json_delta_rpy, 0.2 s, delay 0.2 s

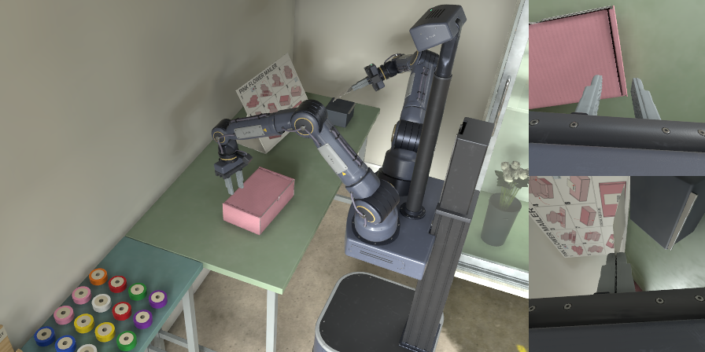R 404 -628 180, 73 51 -46, -53 -1 -85, 0. L 546 229 171, -17 1 -99, 32 95 -4, 36. Base. Camera -202 1563 1408, 34 -71 -61, -90 -44 1

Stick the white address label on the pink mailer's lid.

{}
